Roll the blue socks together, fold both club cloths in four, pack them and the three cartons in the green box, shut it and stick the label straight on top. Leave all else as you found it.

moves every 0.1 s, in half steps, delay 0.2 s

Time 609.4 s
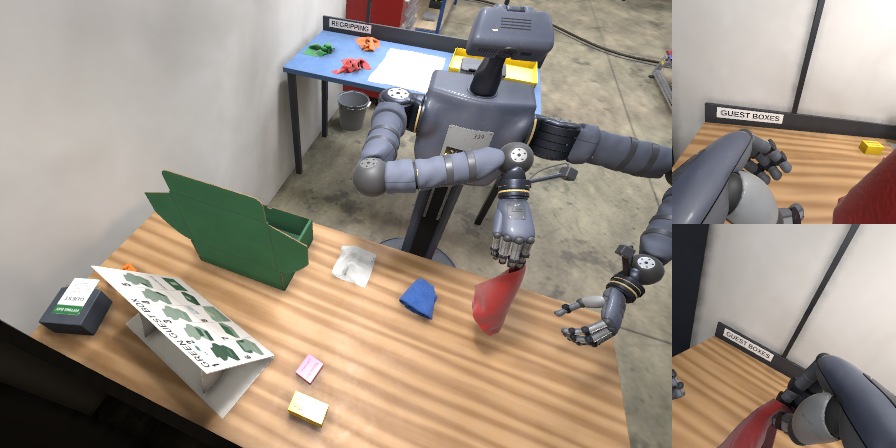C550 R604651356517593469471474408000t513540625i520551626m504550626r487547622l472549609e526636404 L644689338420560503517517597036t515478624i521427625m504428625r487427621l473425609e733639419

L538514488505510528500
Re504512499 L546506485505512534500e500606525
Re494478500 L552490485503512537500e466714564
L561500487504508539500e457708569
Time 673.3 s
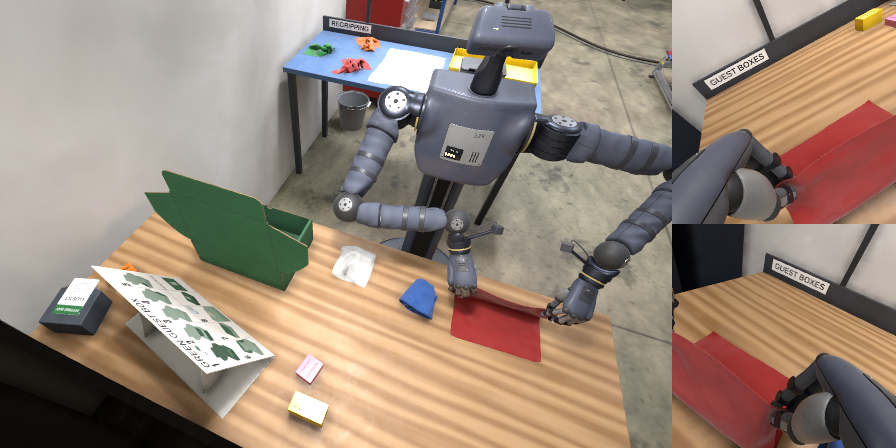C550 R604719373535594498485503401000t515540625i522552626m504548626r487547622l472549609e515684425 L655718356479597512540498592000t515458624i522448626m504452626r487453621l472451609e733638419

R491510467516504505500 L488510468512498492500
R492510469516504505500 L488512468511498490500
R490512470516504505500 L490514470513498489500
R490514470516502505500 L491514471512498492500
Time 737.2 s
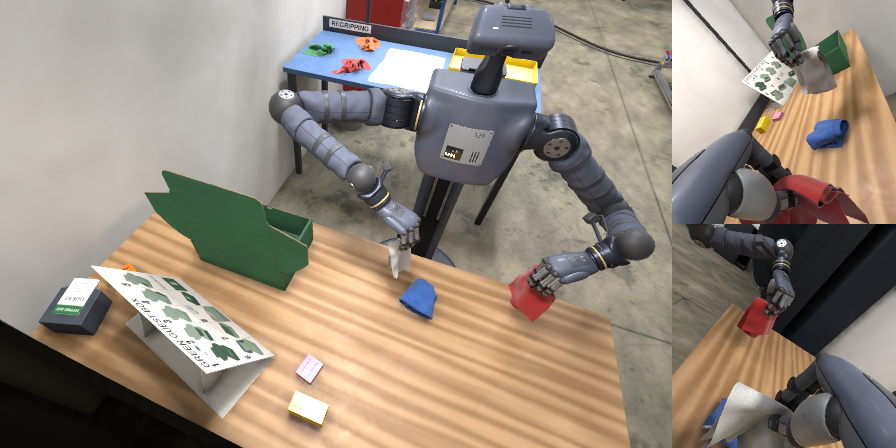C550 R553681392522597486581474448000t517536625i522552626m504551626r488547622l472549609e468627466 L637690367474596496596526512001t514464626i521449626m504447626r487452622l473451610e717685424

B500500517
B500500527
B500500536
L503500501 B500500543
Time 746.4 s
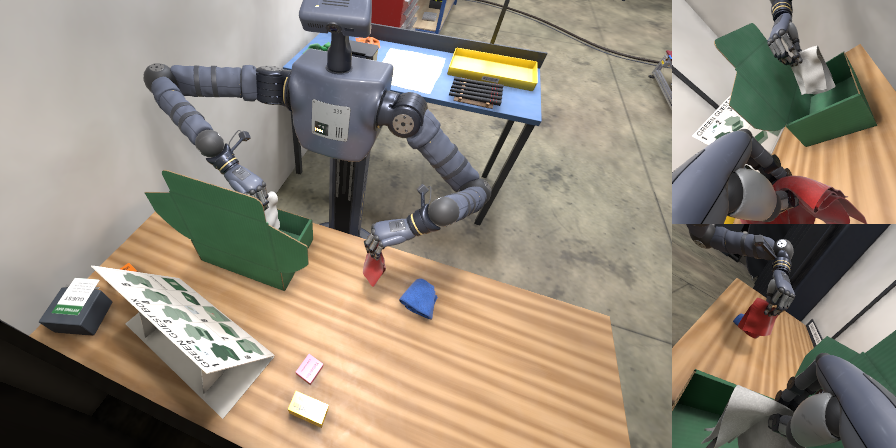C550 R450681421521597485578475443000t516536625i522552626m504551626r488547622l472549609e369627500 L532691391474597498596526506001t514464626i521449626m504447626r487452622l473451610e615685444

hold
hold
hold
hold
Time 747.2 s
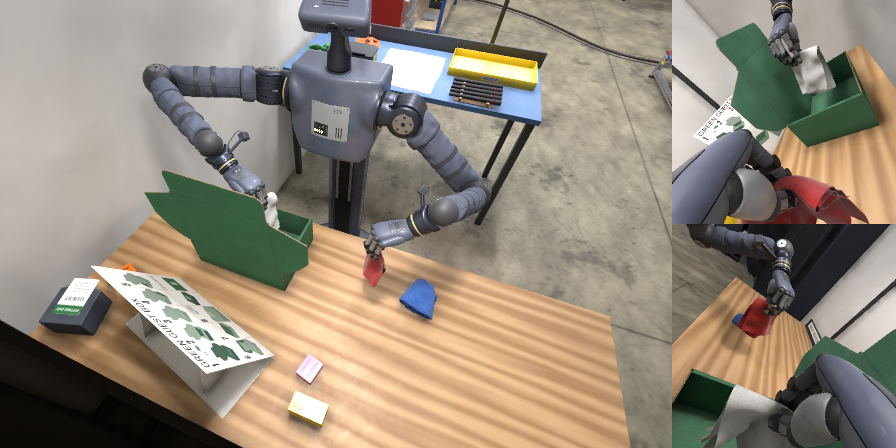C550 R450681422521597485578474443000t516536625i522552626m504551626r488547622l472549609e369627501 L532690392474597498596526506001t514464626i521449626m504447626r487452622l473451610e616685444

hold
hold
hold
hold
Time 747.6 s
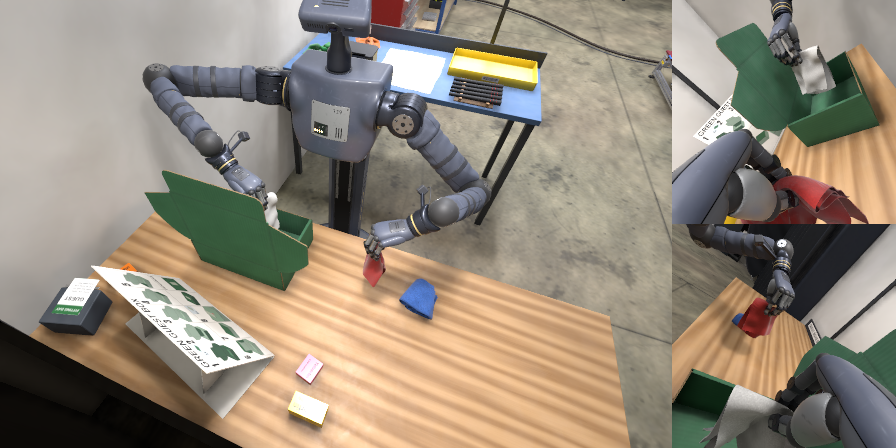C550 R450681422521597485578474443000t516536625i522552626m504551626r488547622l472549609e370627501 L532690392474597498596526506001t514464626i521449626m504447626r487452622l473451610e616685444

R510496493499496498500
R523494486499492498500
R535490478497490497500
R545486471496486495500
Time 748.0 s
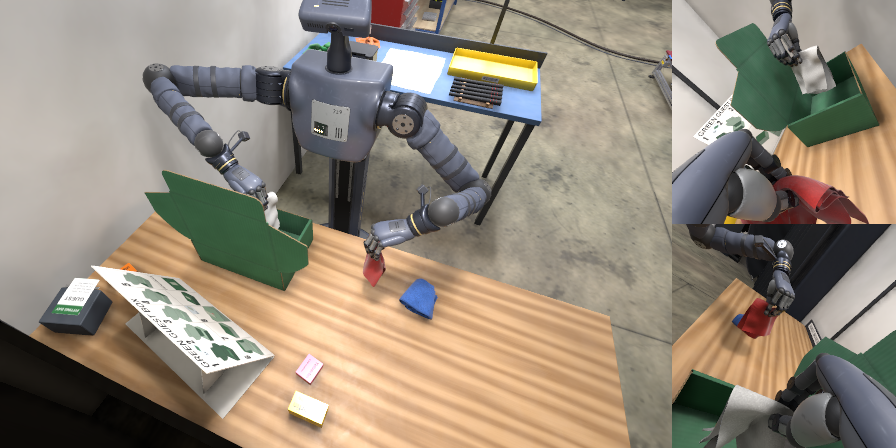C550 R452680421522596485579474445000t516536625i522552626m504551626r488547622l472549609e370627497 L532690392474597498596526506001t514464626i521449626m504447626r487452622l473451610e616685444

R551488469496486495500
R551490469496486495500
R550498471498490492500e520502445
R550504473498492492500
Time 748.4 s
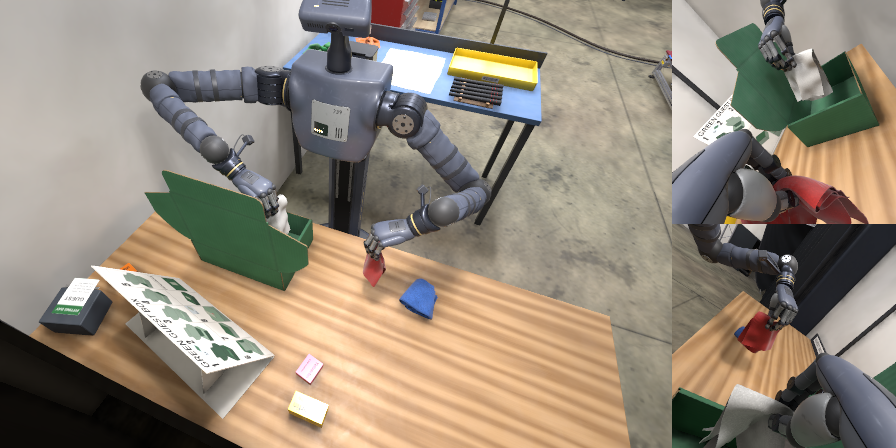C550 R461678416526596485583470452000t516536625i522552626m504551626r488547622l472549609e372628488 L532690392474597498596526506001t514464626i521449626m504447626r487452622l473451610e616685444

R552506473496494493500
R554506472496494493500
R552508473496494493500
R548512474495494491500
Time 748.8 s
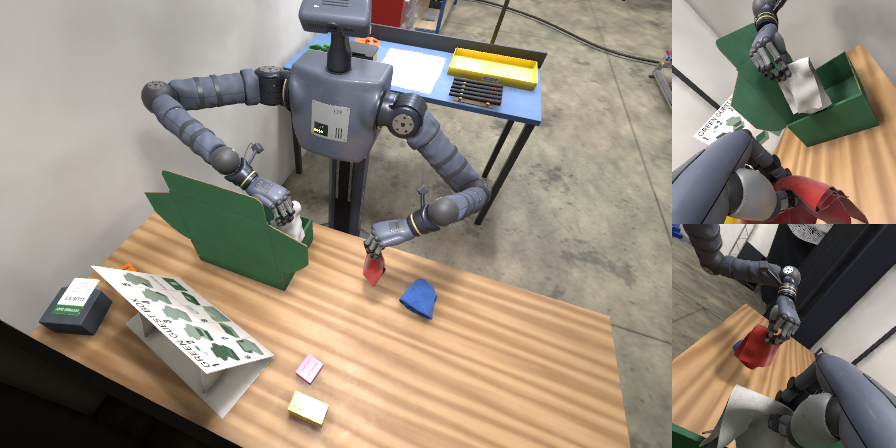C550 R472678409531594485584465459000t516536625i522552626m504551626r488547622l472549609e377629476 L532690392474597498596526506001t514464626i521449626m504447626r487452622l473451610e616685444

R538526479495496491500
R522544484495496491500e513546481
R507554489494496489500e504564499
R495556497496498489500e500576513
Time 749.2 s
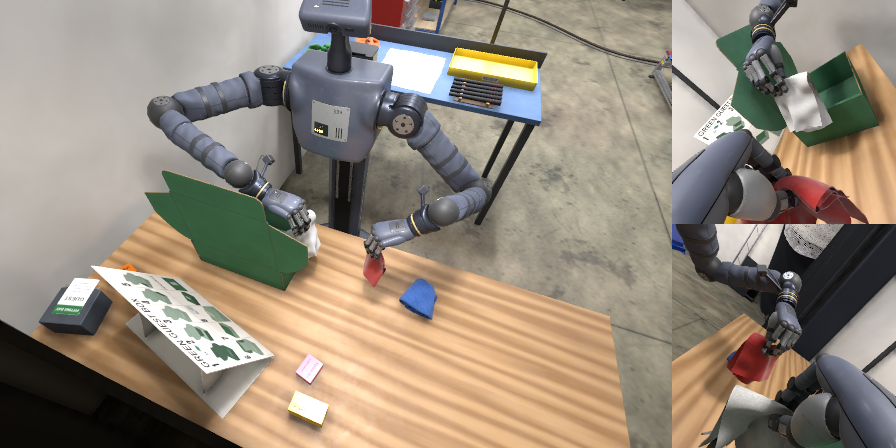C550 R484683403538591484584458465000t516536625i522552626m504551626r488547622l472549609e383638466 L532690392474597498596526506001t514464626i521449626m504447626r487452622l473451610e616685444

R475550506497500490500
R458540512495498491500
R449532517494498489500
R449532517496498489500
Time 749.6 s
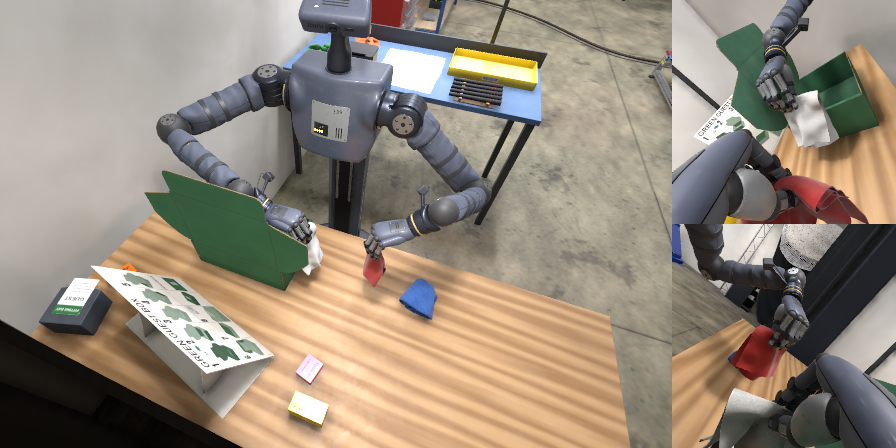C550 R482693402545588482581452467000t516536625i522552626m504551626r488547622l472549609e382650469 L532690392474597498596526506001t514464626i521449626m504447626r487452622l473451610e616685444

R451534516498498492500
R452536513498500494500
R456540512498500494500
R458542512e498524534
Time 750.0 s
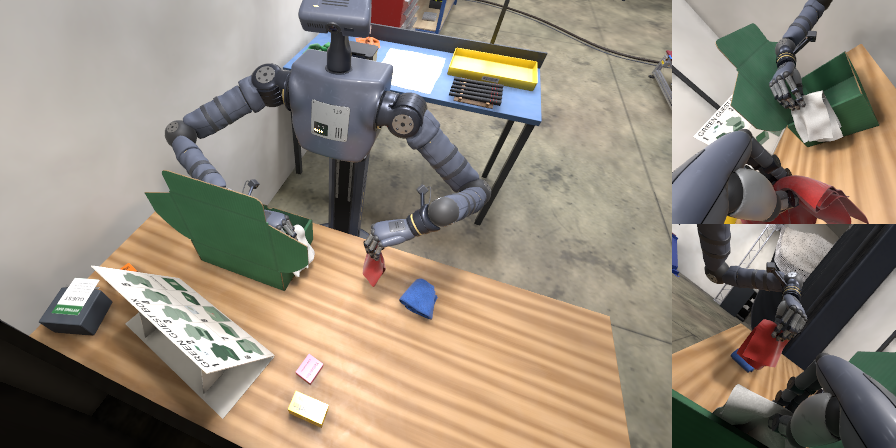C550 R470701406552583480578445470000t516536625i522552626m504551626r488547622l472549609e379665485 L532690392474596498596526506001t514464626i521449626m504447626r487452622l473451610e616685444

R458542514499500498500e497516530
R460542513e498514526
R462546512501500504500
R462546512502500508500
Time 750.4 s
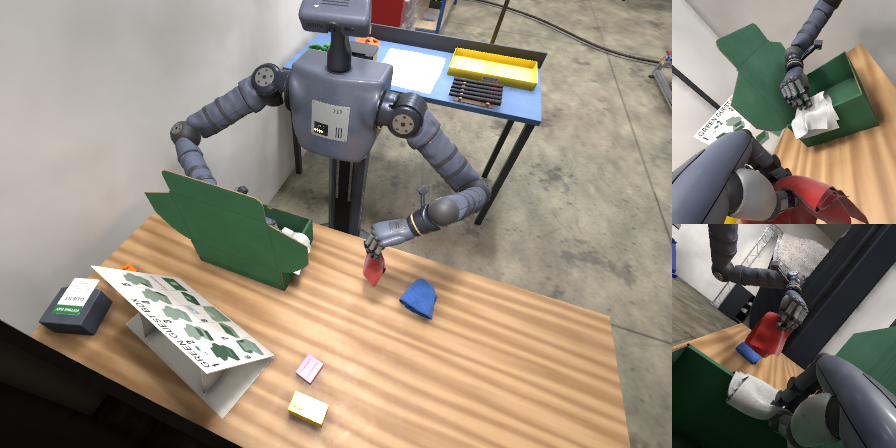C550 R460711409554582479576442470000t516536625i522552626m504551626r488547622l472549609e379670492 L532690392474597498596526506001t514464626i521449626m504447626r487452622l473451610e616685444

R464544512505500509500
R464544512505500509500
R463542514504500513500
R461540515506500517500
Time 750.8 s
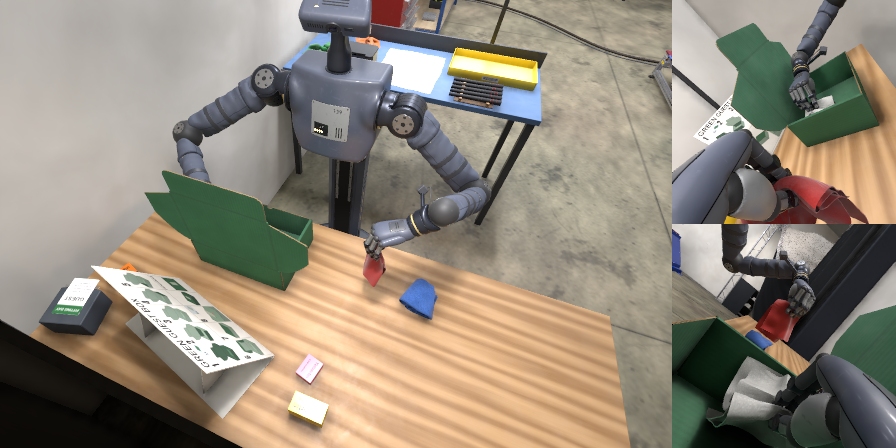C550 R453719411550584481578446469000t516536625i522552626m504551626r488547622l472549609e378671494 L532690392474597498596526506001t514464626i521449626m504447626r487452622l473451610e616685444

R459536515507500517500e490482503
R459532515507500517500
R464524514505500515500
R474516511504500511500
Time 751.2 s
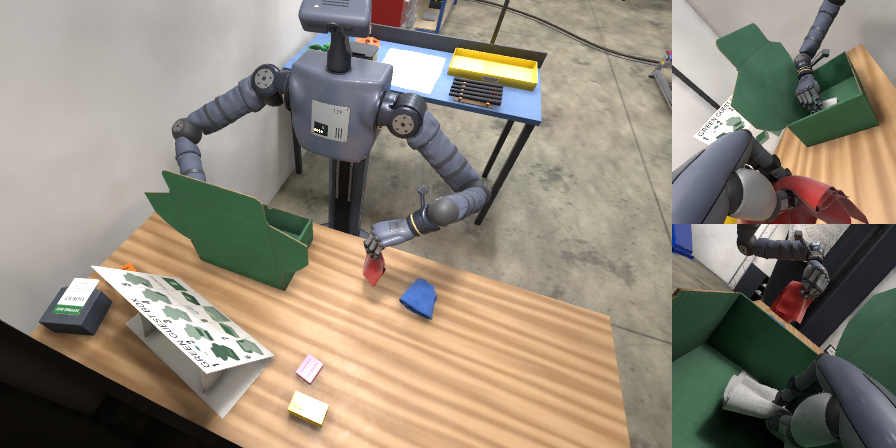C550 R443730415539591485584458467000t516536625i522552626m504551626r488547622l472549609e377668496 L532690392474597498596526506001t514464626i521449626m504447626r487452622l473451610e616685444

R487508504
hold
hold
hold
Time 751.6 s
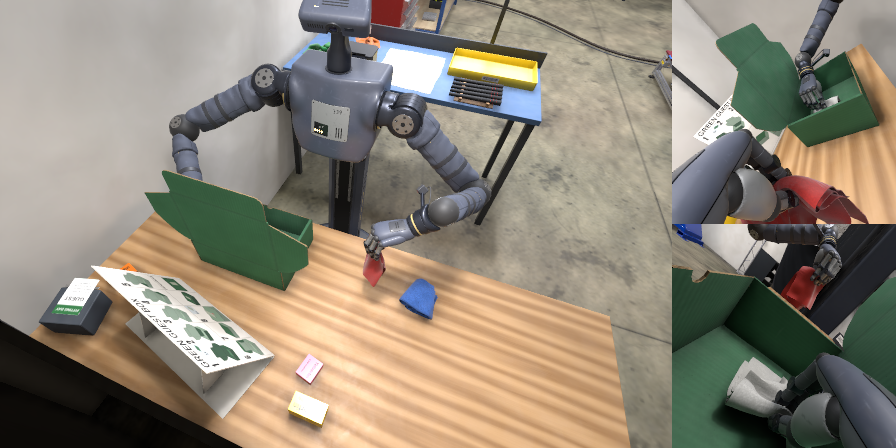C550 R438733417533593487587464466000t516536625i522552626m504551626r488547622l472549609e376667497 L532690392474597498596526506001t514464626i521449626m504447626r487452622l473451610e616685444

hold
hold
R497498503501500502500t500514495i499492497m500498498r500502500l500502500
R493498504501500504500t499503498i499503500m500507500r499511501l499508501
R492498502502500506500t499490499i499515501m500514500r499520501l499519501
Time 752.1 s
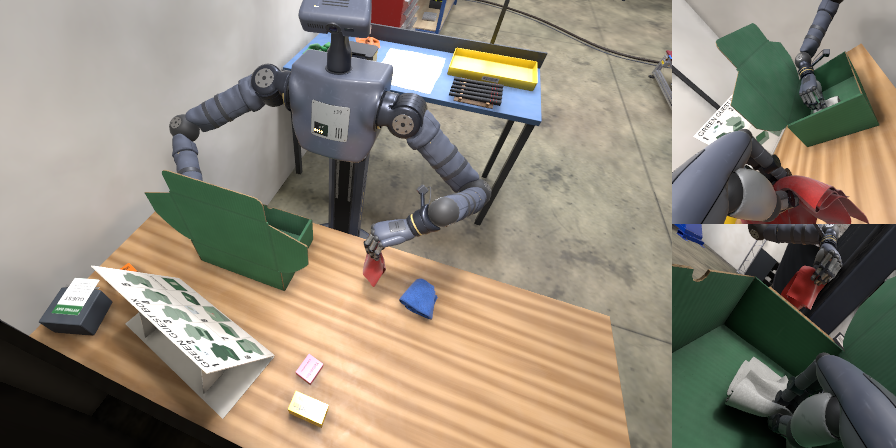C550 R438733417533594487587465466000t516536625i522552626m504551625r488548622l472550609e376667497 L532690392474597498596526506001t514464626i521449626m504447626r487452622l473451610e616685444

R492498502504500505500t499485499i499519499m500517500r500522500l500520500
R492498502504500505500t499484500i499518499m500513500l501514499
R492498502502500506500t500491500i500509499m500509500l501507499
R493498504502500506500t500497500l501505500
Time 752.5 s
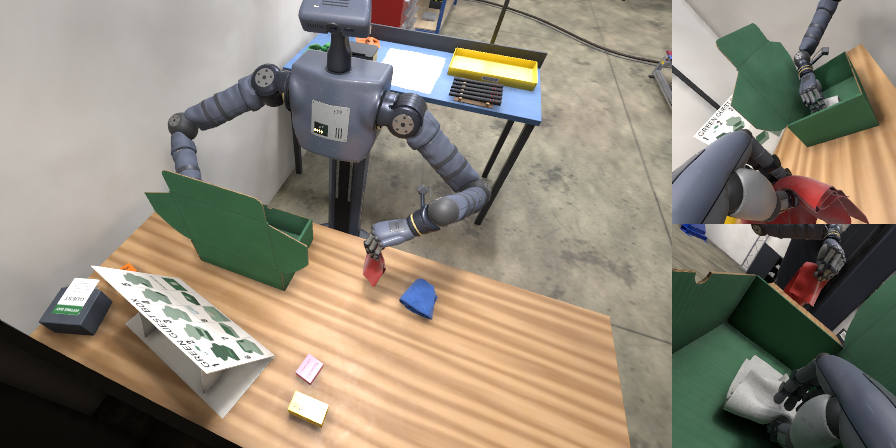C550 R436733418529595489589469465029t515524624i521569626m504567625r487570622l472570610e375665497 L532690392474597498596526506001t514464626i521449626m504447626r487452622l473451610e616685444

R493500504502500506500
R492500502501500504500
R490498503502500506500t500501500
R487494504503500510500
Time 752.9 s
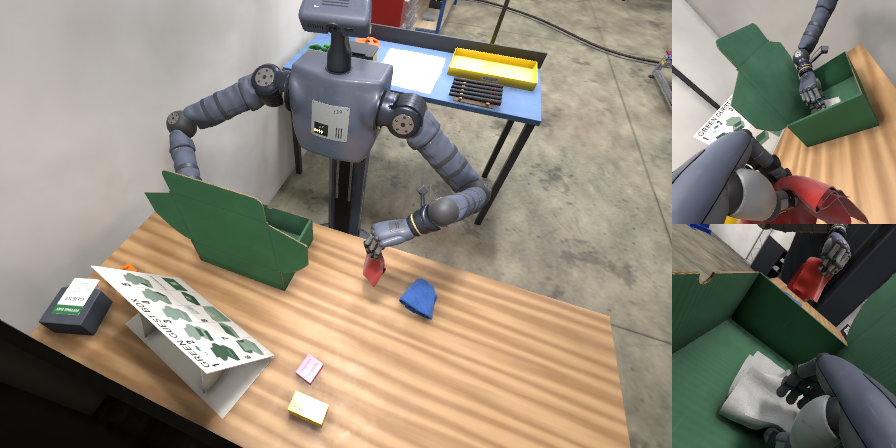C550 R434732418526596490590473465036t515521624i521572625m504572625r487572622l473574610e375664497 L532690392474597498596526506001t514464626i521449626m504447626r487452622l473451610e616685444

R483490507504500511500
R482486510506500511500
R482480510506498511500
R487472506503498510500
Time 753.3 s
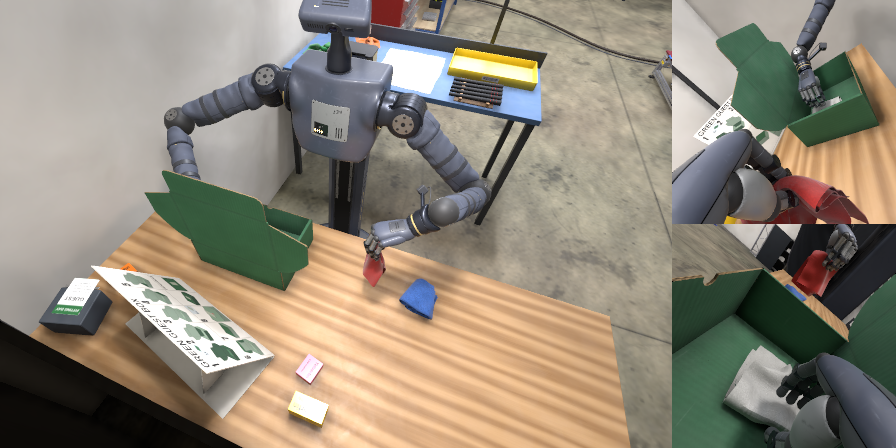C550 R430731420519598492591480464035t515522624i521572625m504572625r487572622l473575610e374661498 L532690392474597498596526506001t514464626i521449626m504447626r487452622l473451610e616685444

R491472505502500506500e492474502
R497482503
hold
hold
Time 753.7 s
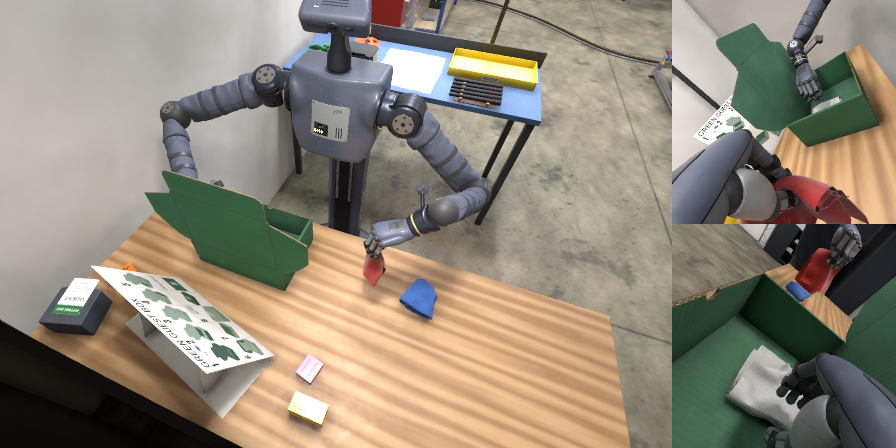C550 R428725421513599495592486464035t515522624i521572625m504572625r487572622l473575610e372656499 L532690392474596498596526506001t514464626i521449626m504447626r487452622l473451610e616685444

hold
R508502499501498502500t500491500i500508500m500509500r500509500l500508500
R519504500501496504500t500487500i500512500m500513500r500512500l500511500
R529504499502494506500r500511500
R535506497502492506500l500506499
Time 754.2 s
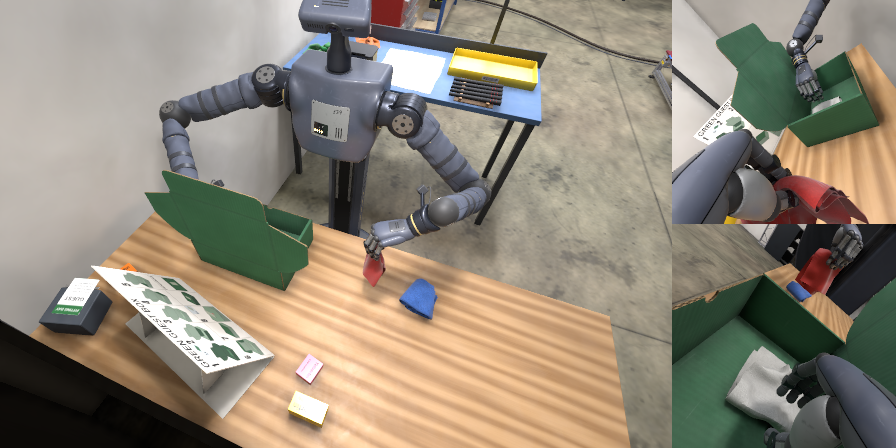C550 R429726421512599495593487465043t515518624i521576626m504576625r487576622l473579610e372656498 L532690392474597498596526506001t514464626i521449626m504447626r487452622l473451610e616685444

R537508497502492508500
R539510498502492508500
R537512498502492506500
R532518500502492506500
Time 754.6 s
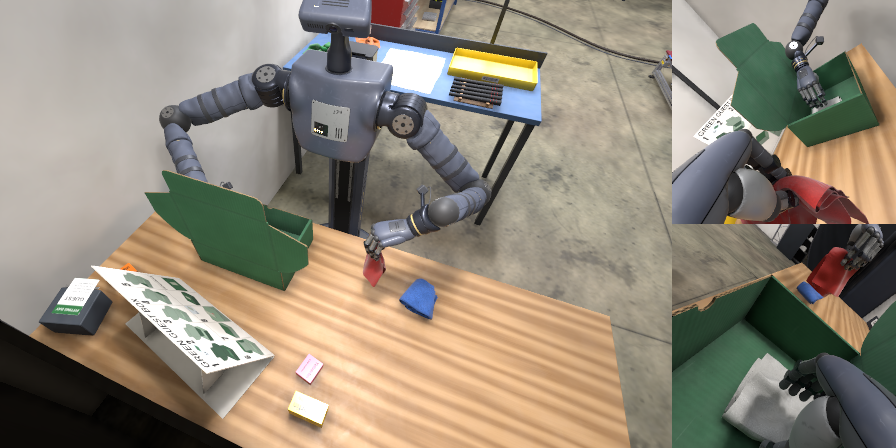C550 R436727421507600498595492470060t515509624i521584625m504584625r487584622l472587609e373657493 L532690392474597498596526506001t514464626i521449626m504447626r487452622l473451610e616685444

R523526501502494506500
R515532501501496504500
R507528502
R503520501
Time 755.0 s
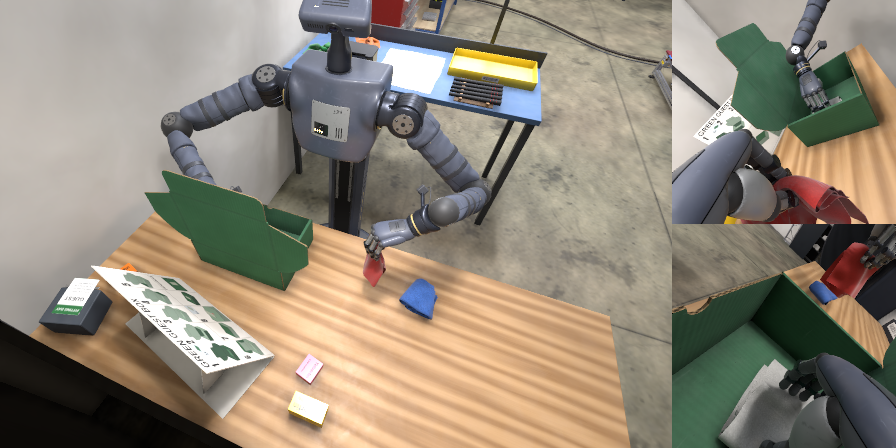C550 R443733421503600500597497476060t515509624i521584625m504585625r487584622l472587609e376660486 L532690392474597498596526506001t514464626i521449626m504447626r487452622l473451610e616685444

R501512502
hold
hold
R508500498t500496500i500504500m500503500r500504500l500503500
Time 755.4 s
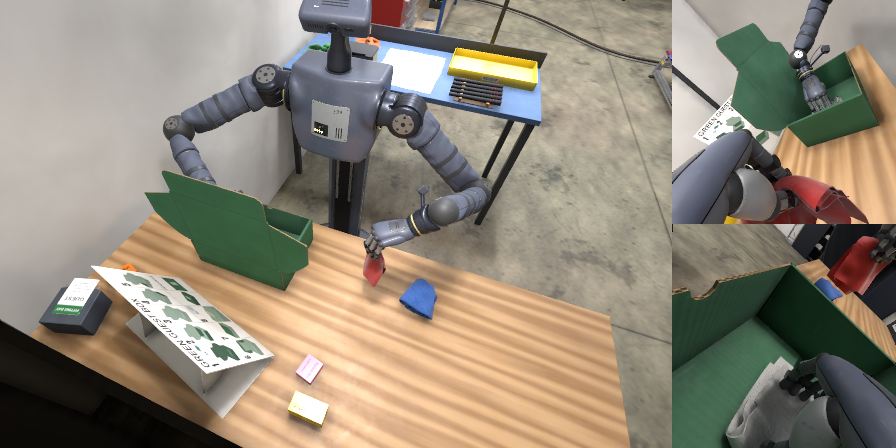C550 R443736421503600499597497476060t515510624i521584625m504585625r487584622l472587609e377661486 L532690392474597498596526506001t514464626i521449626m504447626r487452622l473451610e616685444

R516500497t500488500i500510500m500510500r500510500l500506499
R520500498t500487500r500510500e506498486
R522500497t501489500l500505498e505496484
R522500495
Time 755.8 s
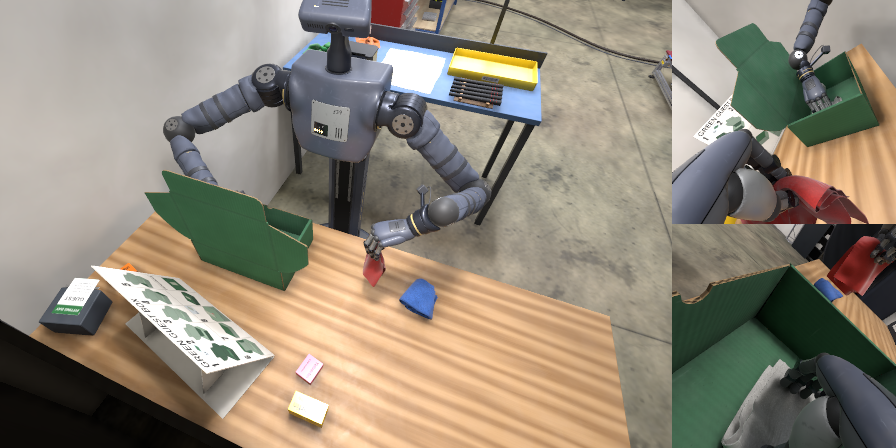C550 R446736421503600500597497476077t514500624i521592626m504592625r487593622l472592608e378661484 L532690392474597498596526506001t514464626i521449626m504447626r487452622l473451610e616685444

R520500496i500501500
R520500496t500504501i500499500m500499500r500494500l500496501
R518500496t500511501i500496500m500497500
R512500498t500516502i500493501m500496500
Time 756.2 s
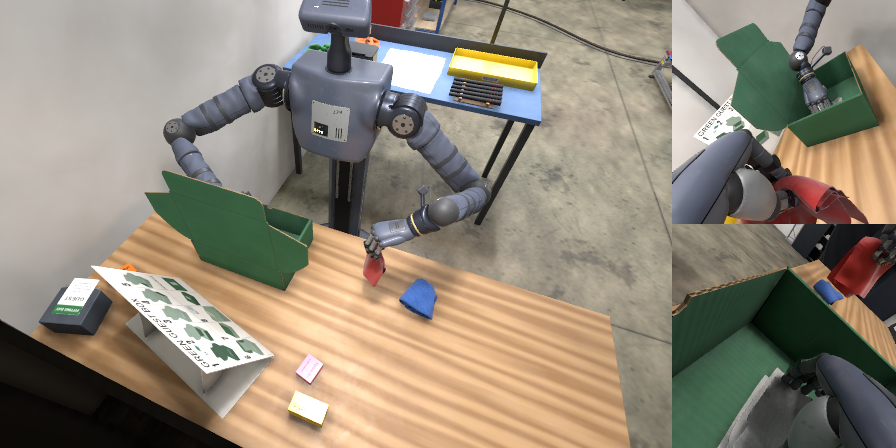C550 R450736420503600500597497476086t515493624i521594626m504594625r487595622l472594607e379661481 L532690392474597498596526506001t514464626i521449626m504447626r487452622l473451610e616685444

R508500499t500515501
R506500500500500500500t500509500i500496500m500497500r500498500l499502499
Rt500503500i500499500m500499500l499502499
Rt500499499i500500499m500499500r500497500l499501499
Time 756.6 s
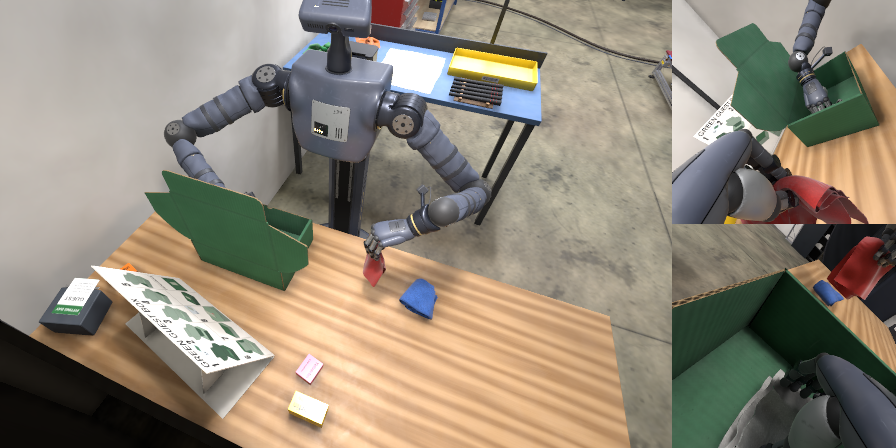C550 R453736419503600500597497476068t515506626i521588626m504591625r487589622l473587610e380662480 L532690392474597498596526506001t514464626i521449626m504447626r487452622l473451610e616685444

Rm500498500r500496500l499500499
Rt500498500l499500499
Rt500499500i500499500m500497500r500496500l499500499
Rr500497500l499500498
R498492501
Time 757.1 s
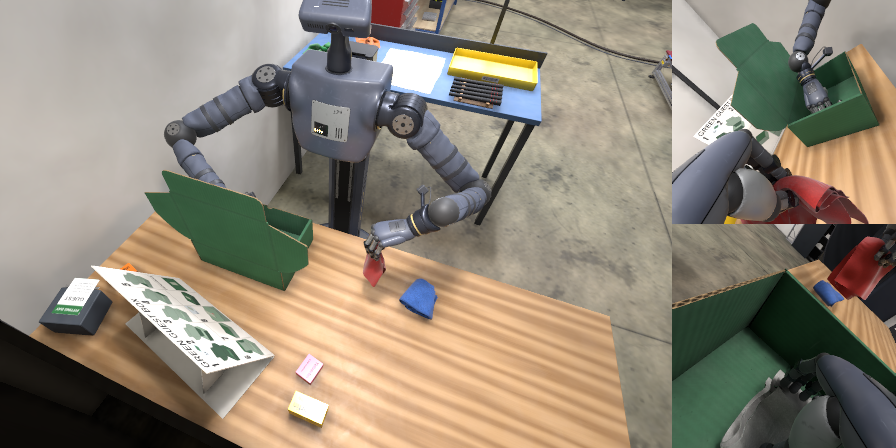C550 R453736419503600500597497476066t515506625i521587625m504588625r487584622l473582611e380662479 L532690392474597498596526506001t514464626i521449626m504447626r487452622l473451610e616685444

R496478501
R494462502500502500500t500499500
R487448506500504500500t500493500i500508500m500508500r500513500l501510499
R480440511499506498500l501510499
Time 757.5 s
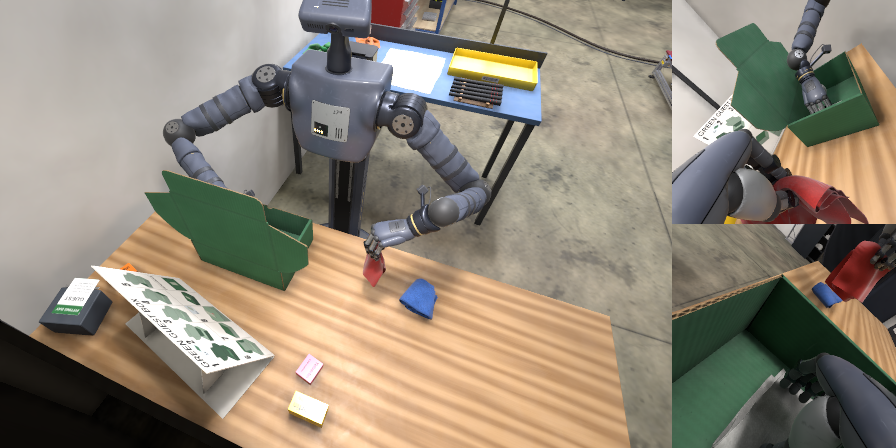C550 R452731420503600500597497475065t515506625i521586626m504586625r487582622l472583609e379659480 L532690392474597498596526506001t514464626i521449626m504447626r487452622l473451610e616685444

R474442517499508496500
R471450516499506496500l500505498e480468536
R477462514499506498500
R488476508
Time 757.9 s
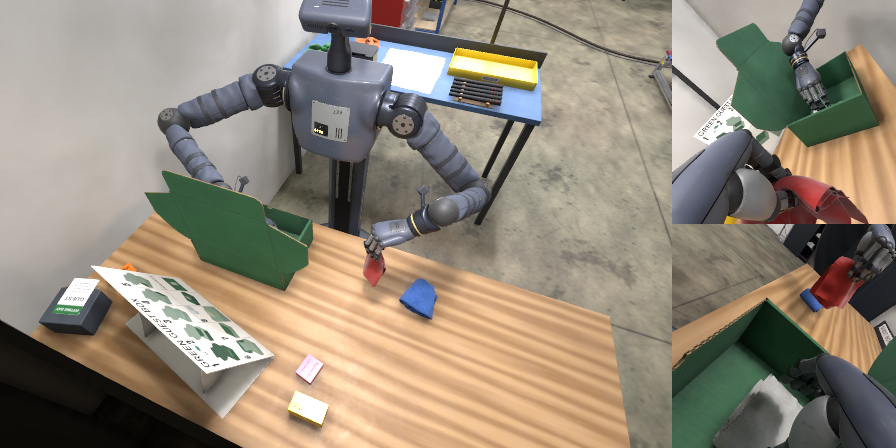C550 R447719423504600498596495471080t515499625i521594626m504594625r487594622l473593608e374653488 L532690392474596498596526506001t514464626i521449626m504447626r487452622l473451610e616685444

hold
hold
R499500498
hold
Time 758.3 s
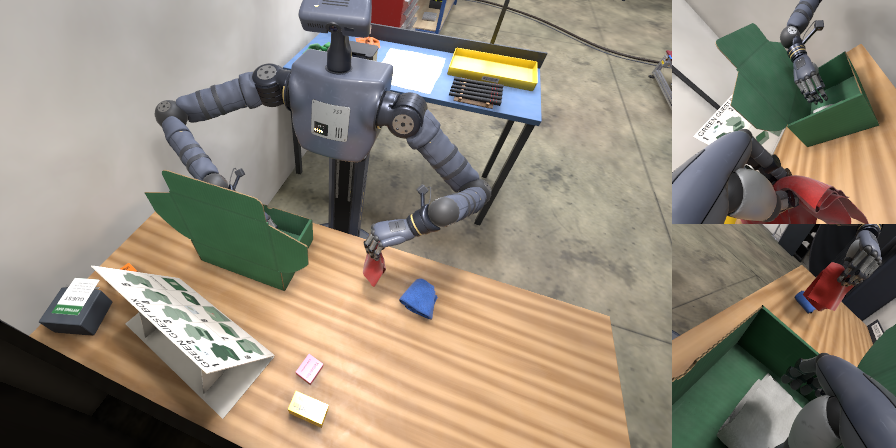C550 R445716423505600498595495469080t515499625i521594626m504594625r487595622l473594607e373651490 L532690392474596498596526506001t514464626i521449626m504447626r487452622l473451610e616685444

R495492504t500491499i500507500m500510500r500509500l499507497 L493494504500502500500
R489476510499504498500t500489498i500512499m500512500l500507497 L482486508501504502500
R478458516499506496500r500508500l500507496 L466476513501506502500
R468440523499508496500r500505499l500505497 L452464520501510504500
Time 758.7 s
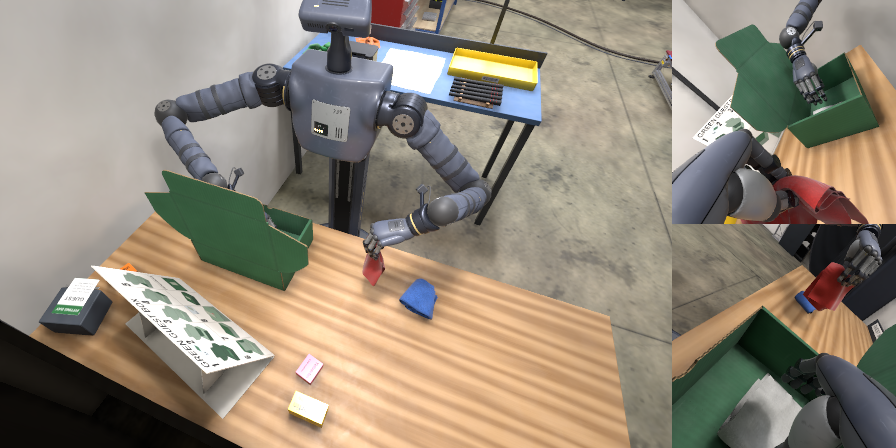C550 R444713424505600498595494468094t515492624i521601625m504602626r487601622l472599605e372650492 L530689393473596498596527505001t514464626i521449626m504447626r487452622l473451610e615685442

R461438527499510496500l499504498 L438462524499512504500
R457448529498512494500l499501499 L430468525499512504500
R455464529498516494500r500501500l500501500 L426478524501510504500e449514451
R452482528498518494500 L422488525501506504500e440520456
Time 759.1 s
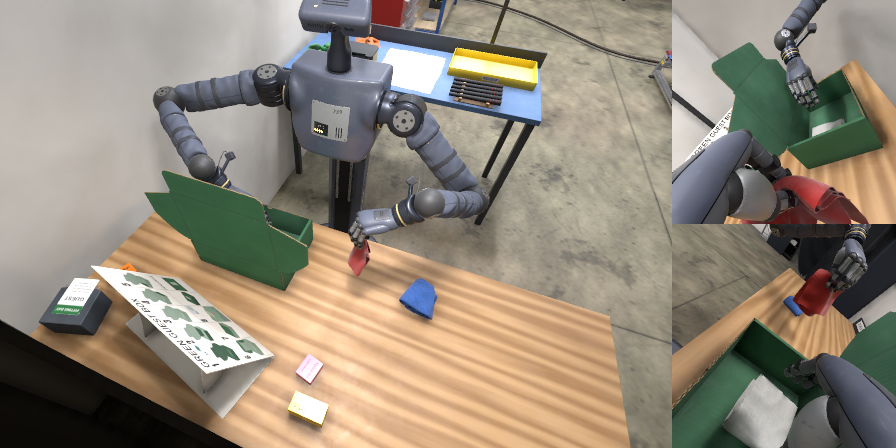C550 R436701430508600496592491461096t515488623i521606624m504606625r487606621l472604602e369645506 L517682398471596501596529497001t514464626i521449626m504447626r487452622l473451610e609684432

R452490528496520495500 L418494526501506502500e437522461
R450492529496520495500 L418496526499506503500
R451492531496520495500 L420494526499506504500
R453494530496520493500 L422494525499506504500
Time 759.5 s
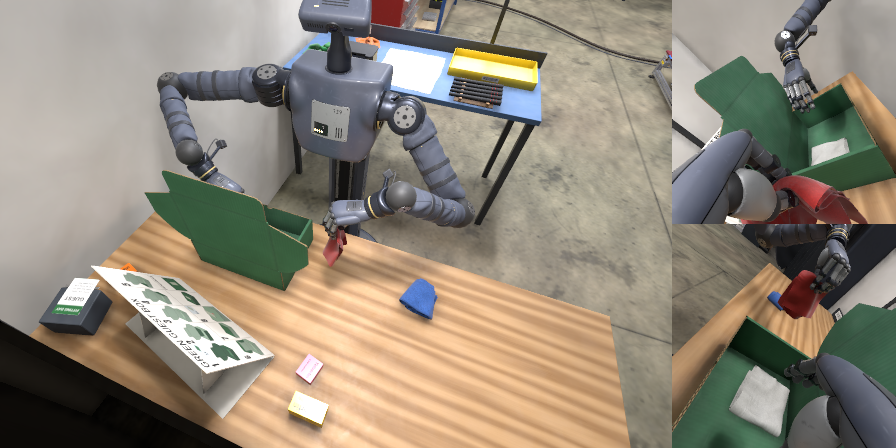C550 R425698436511599491584486448096t515488623i521606624m504606625r487607621l472605602e369641522 L499680403470595503595530492001t514464626i521449626m504447626r487452622l473451610e595688423

R454494527496520493500 L420496526501506504500
R452494528498520494500 L420496526501506504500
R452492528498520494500 L420496526499506503500
R452492528496520495500 L420496526499506503500
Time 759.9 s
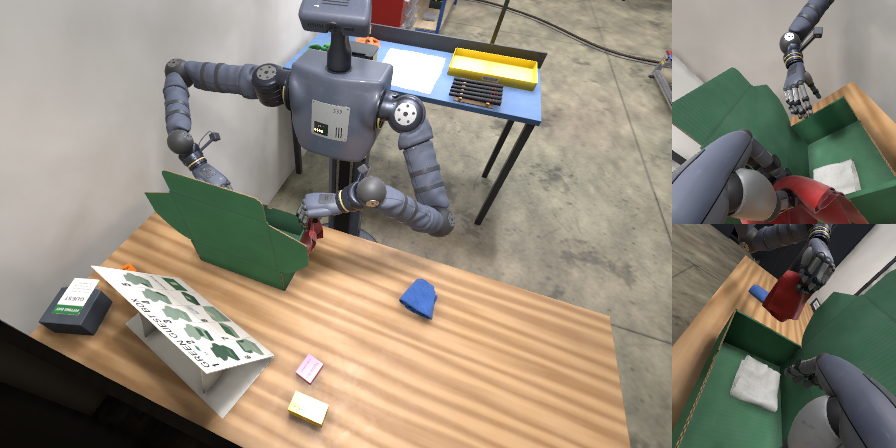C550 R415696442515598487574480436096t515488623i521606624m504606625r487607621l472605602e372637537 L481679409468594505594533487001t514464626i521449626m504447626r487452622l473451610e579691417

R450496529494522496500 L420496526501506504500
R446498528494524496500 L421498528501504504500
R443500527494526496500e525488553 L423500529499504503500
R443504527492530496500e528494548 L423500529499504503500
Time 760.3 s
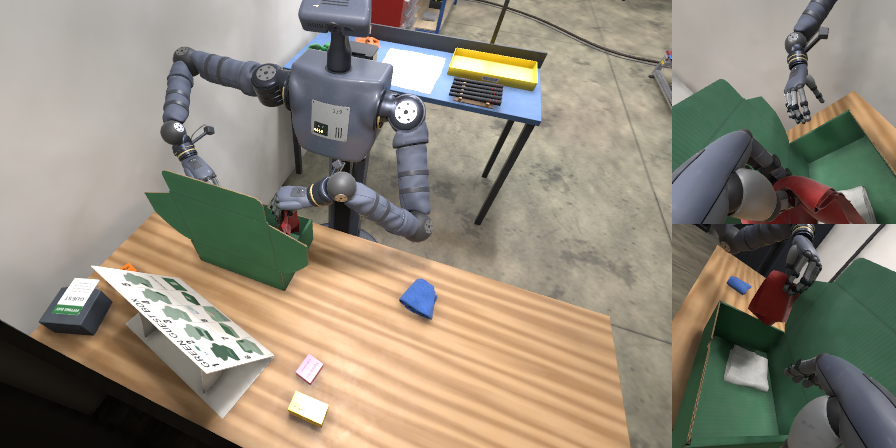C550 R404695448516597480562475425096t515488623i521606624m504606625r487607621l472605602e377632549 L463679415466594507592534483001t515464626i521449626m504447627r487452622l473451610e562692413

R442504527493530498500 L421500530501504504500
R442504527493530498500 L422500532501506504500
R441504525492530496500 L422502532499506504500
R441506525492530496500 L421502530499504504500
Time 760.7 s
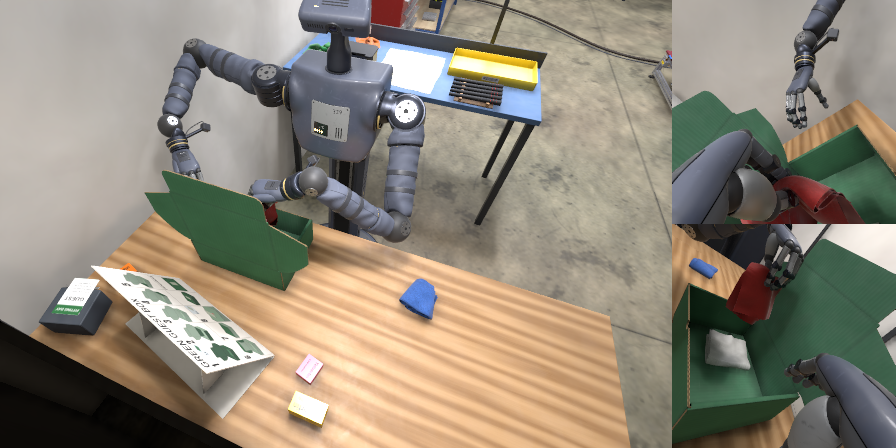C550 R391696454512595472542469415096t515488623i521606624m504606625r487607621l472605602e383631560 L446679422465593509591536480001t515464626i521449626m504447627r487452622l473451610e546692414

R441504525493532498500 L423502529501504502500
R441504525493532498500 L423502529501504504500
R445504524493530498500e527524531 L423502529499504504500e444482508
R446504522491530499500e527536531 L426502530499504504500e455466491
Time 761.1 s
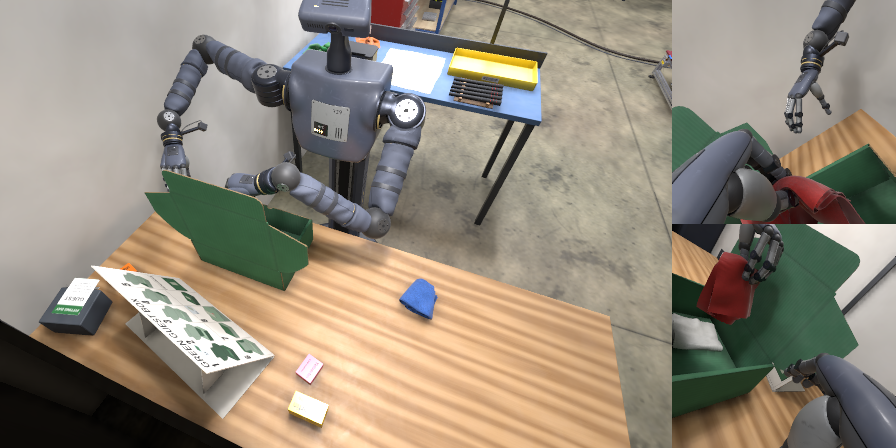C550 R379696458508593465523464410096t515488623i521606624m504606625r487607621l472605602e387631566 L430679428464593510590537477001t515464626i521449626m504447627r487452622l473451610e534691415

R450506514491530499500e522528522 L431504527501504504500e465456482
R458508505494530500500e513514513 L440506522501504504500e470454480
R461508498492532502500 L445508518501504504500e472456484
R463506497492532502500 L446510515501504504500e472456486
